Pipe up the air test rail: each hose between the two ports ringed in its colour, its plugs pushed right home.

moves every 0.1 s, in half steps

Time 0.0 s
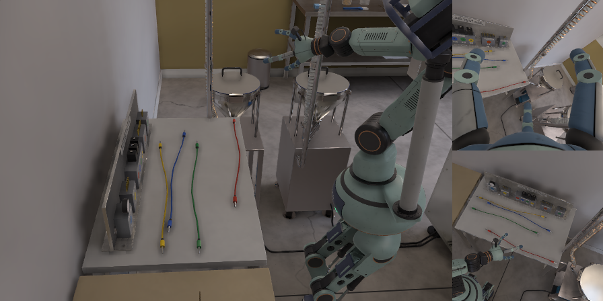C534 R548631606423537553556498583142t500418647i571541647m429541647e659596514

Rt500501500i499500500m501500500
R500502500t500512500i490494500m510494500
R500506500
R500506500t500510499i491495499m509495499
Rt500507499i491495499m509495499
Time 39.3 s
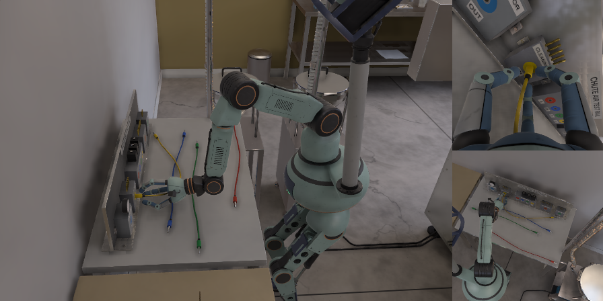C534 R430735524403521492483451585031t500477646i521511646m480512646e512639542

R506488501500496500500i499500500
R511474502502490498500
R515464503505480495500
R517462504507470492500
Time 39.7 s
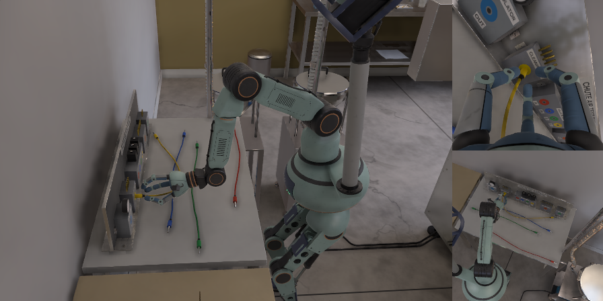C534 R432731524404523485475450583031t500477646i520512646m480512646e514633546

R519462504508466492500
R523466503508464492500
R526476498508462492500
R528484496510462490500
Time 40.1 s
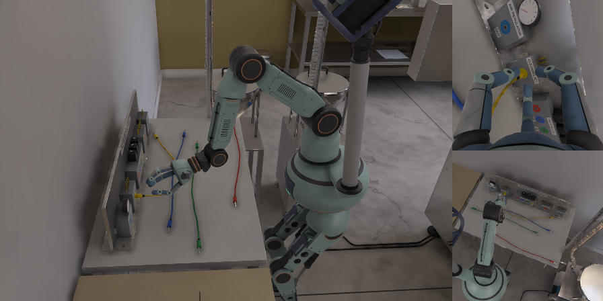C534 R438723523414531460449447568030t500477646i520512646m480512646e517623556

R527492494510462490500
R530496489508462490500
R530500487508462492500
R530500487508464492500
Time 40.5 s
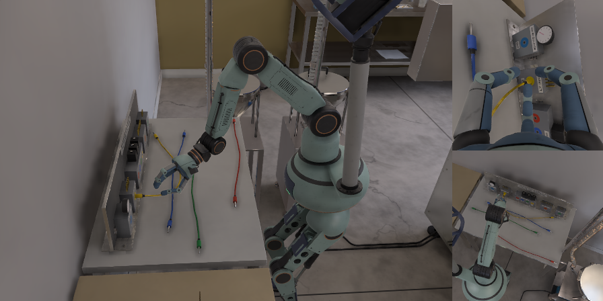C534 R444723521428539443432446550030t500477646i520512646m480512646e520618563

R530504487508464490500
R528504488508462490500
R522508489508462492500
R518512490508464492500
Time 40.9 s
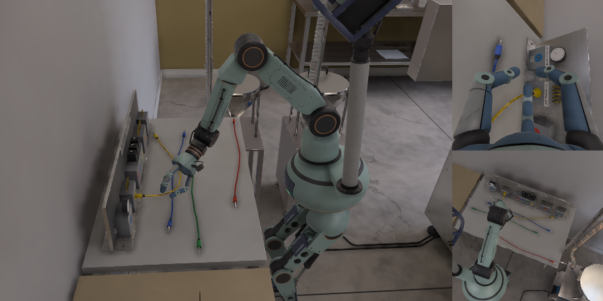C534 R452725518451548427417449523030t500477646i520512646m480512646e521616567

R514518489508462490500
R510522490510462490500
R504528491510464492500
R500532492508464492500
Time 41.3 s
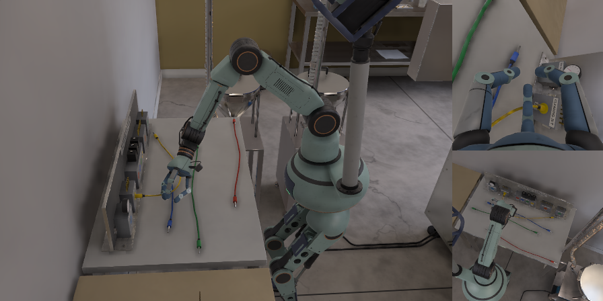C534 R454730515475556421411454496030t500477646i520512646m480512646e517621569

R498534490508464492500
R498532492508466492500
R499524494507474492500
R499518496505482495500
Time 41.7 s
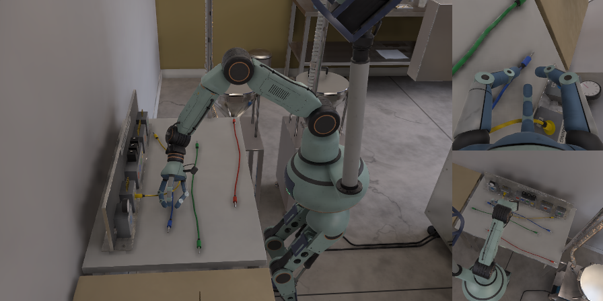C534 R454736514495561421412460475030t500477646i520512646m480512646e510629568

hold
R502504498500496500500
hold
hold
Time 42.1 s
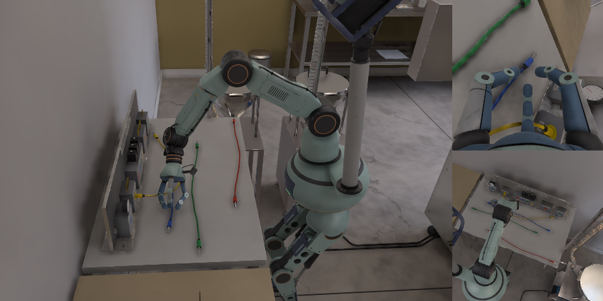C534 R454737513499561421413461471030t500477646i520512646m480512646e509631568

hold
R500502480
R499504459
R501508447500498500500
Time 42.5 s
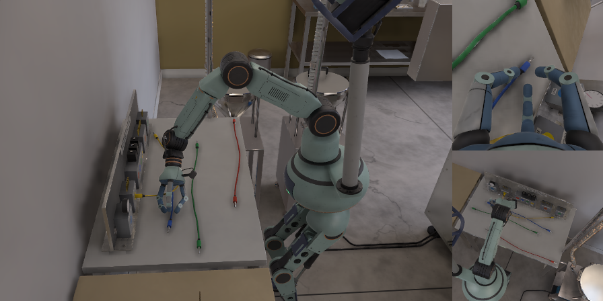C534 R454738508499561421413461470030t500477646i520512646m480512646e509632566

R501512449
R501520465
R499524484
R499526494
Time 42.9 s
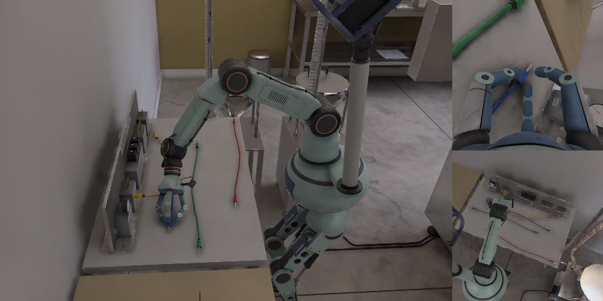C534 R454742501500561421413461470030t500477646i520512646m480512646e508635561

R500524498
R500514500
R500510502
Rt500497502m499498501
Rt500496502
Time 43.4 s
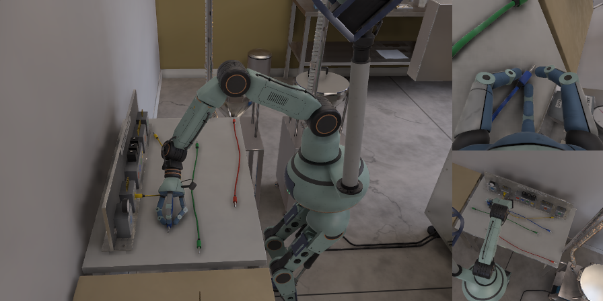C534 R455744501500561421413461470028t500480645i520512646m482513646e507637561

R498508500t500495502m498497501
Rt500494502
Rt500505502i495497501m504496501
Rt500506502m503495501
Rt500505501m502496501
Rt500500501i495497500m498499501
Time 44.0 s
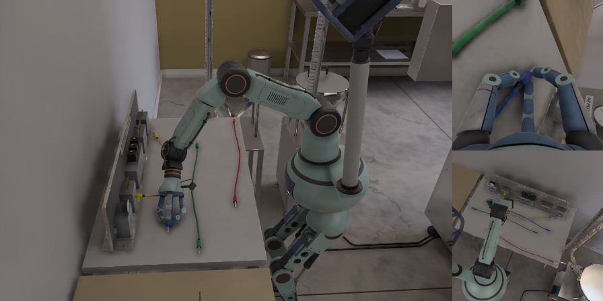C534 R454744501500561421413460470017t500486646i516509647m486511647e507638561

Rt500498502i494497499m495500501
Rm494501502
hold
hold
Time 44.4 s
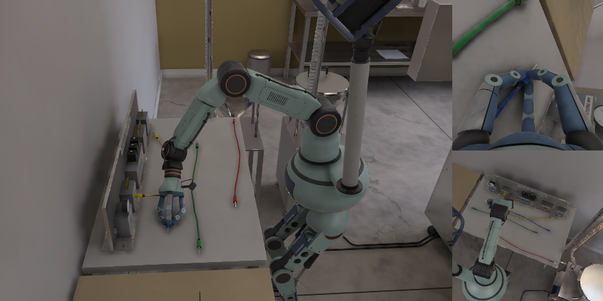C534 R454744501499561421413460470013t500487647i510506647m485512648e507638561

hold
hold
R500502498
R500496498
R500486498t500500501
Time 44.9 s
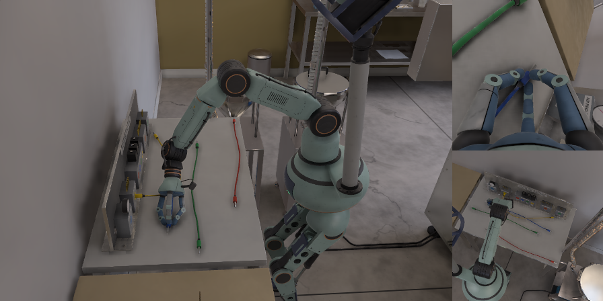C534 R454744501499561421413460470016t500485648i510506646m482511649e507637561

R500476500t500502500m498500501
R500472500t500502500m500499500
R500472500
R500484500
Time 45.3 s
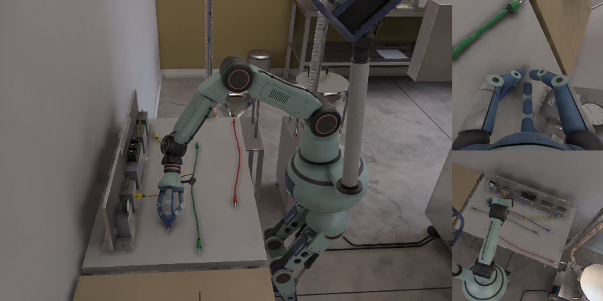C534 R454738501499561421413460470015t500487648i510506646m481511649e509633561

R500492500
hold
hold
hold
R498502500500498500500t500490498i510505500m499501497
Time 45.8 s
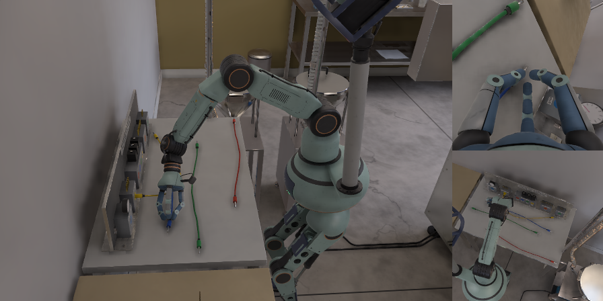C534 R454737501500561421413460470015t500487648i510506646m481511649e509633561

R498504500
R498510500500496500500m499501498
R498514500500496500500
R498520500
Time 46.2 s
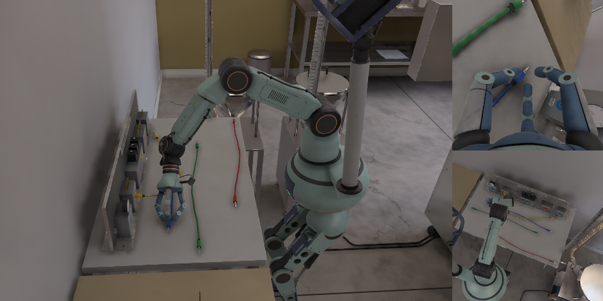C534 R454740501502561421414461468029t500477646i520511646m481511646e508635561

R498522500500498500500
R500520500
R500518502
R500512500
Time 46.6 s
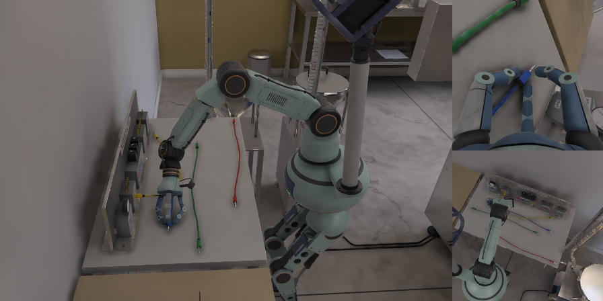C534 R454744501502561421414461467029t500478646i520511646m481512646e506638561

hold
Rt500498501
Rm499500500
hold
Rt500497502
Rt500508501i491495500m508494500
Rt500512501m508494501
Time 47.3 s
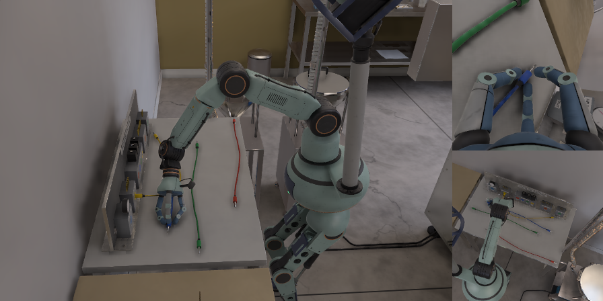C534 R454744502502561421414461467026t500480646i519511647m482511646e506638561

Ri491495500
hold
Rt500505500i498499500m502495499
Rt500504500
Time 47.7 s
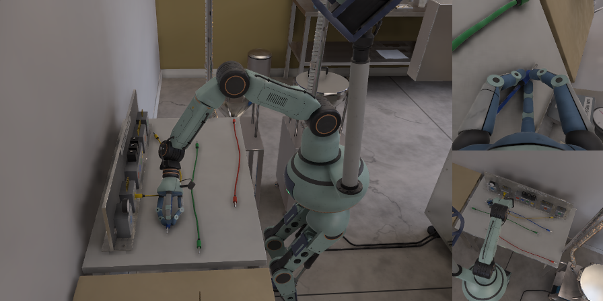C534 R454744501502561421414461467012t500488649i510506647m486510649e506638561

hold
R500502500m503494498
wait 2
R500496500
R500490500
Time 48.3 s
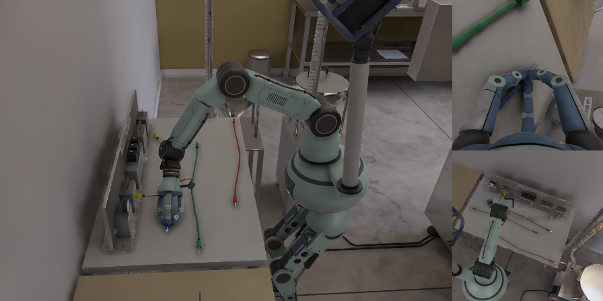C534 R454744501502561421414461467012t500488649i510506647m486510649e506638561

R500482498
R500476500
R500474500
R500474500
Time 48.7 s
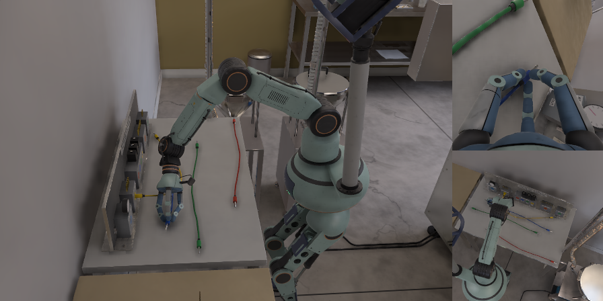C534 R454740501502561421414461467012t500488649i510506647m485509649e508635561

R500482500
hold
R500498500
hold
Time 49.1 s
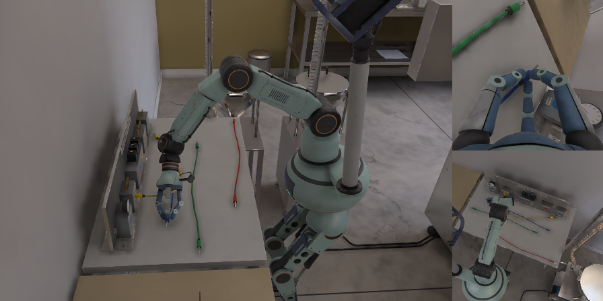C534 R454737501502561421414461467012t500488649i510506647m485509649e509633562

hold
hold
R500496498502510500500
R502492498502520500500
R501486496502528500500
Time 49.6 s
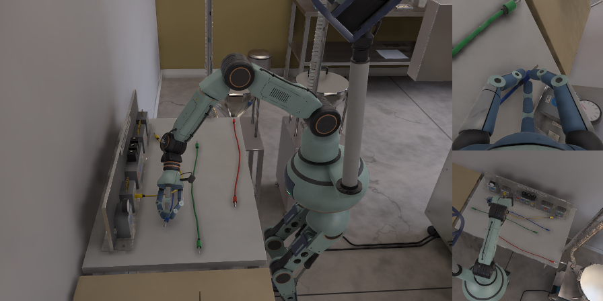C534 R454736501497562422412461473012t500488649i510506647m485509649e511631561

R499484494502534498500
R496486493502536498500
R494490491502538500500
R490492490504538499500
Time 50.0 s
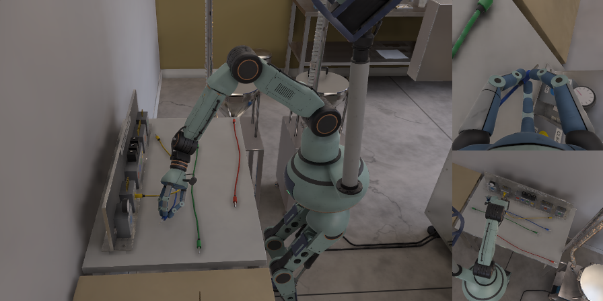C534 R452733500477563426407462497012t500488649i510506647m485509649e516623559

R488494490503538497500
R486496491502538498500
R485496489502538500500
R483496489504538499500
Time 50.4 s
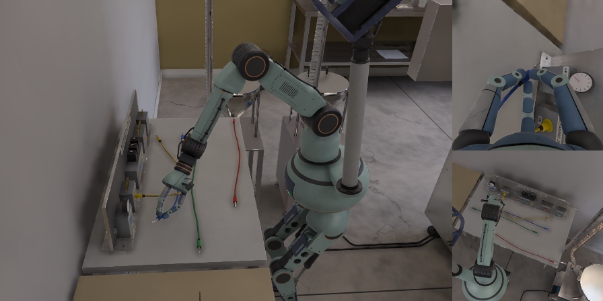C534 R449732498458564436410463522012t500488649i510506647m485509649e520620555

R483496489504538499500
R483496489502538500500
R483498489502538500500
R483498489502538498500
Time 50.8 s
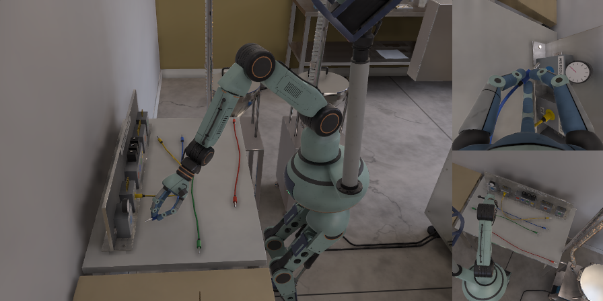C534 R445731496445566449417464543012t500488649i510506647m485509649e524618549

R483498489502538498500
R481500490502540500500
R482502492502540500500
R482504494504538499500
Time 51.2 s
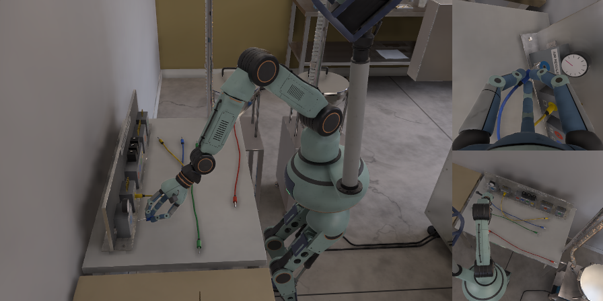C534 R441731494433567470434464566012t500488649i510506647m485509649e525619542

R485506495503534497500
R487504497502528498500
R492504500502520500500
R496502501500512500500
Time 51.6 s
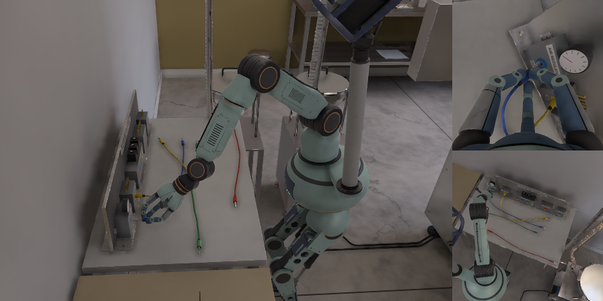C534 R438732494429569485448464578012t500488649i510506647m486509649e526622537

hold
R500500500500502500500
R500500500
hold
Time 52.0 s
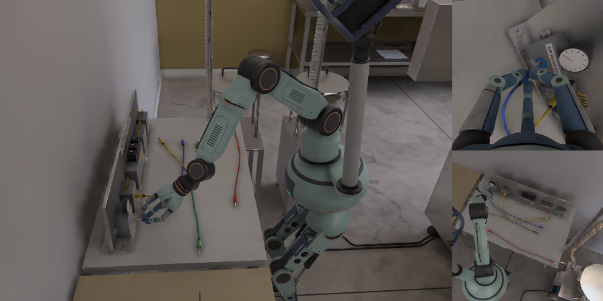C534 R438732494429569487450464579012t500488649i510506647m486509649e526623537

hold
R497500503501508494500
R493502504501514487500
R492502502501514485500
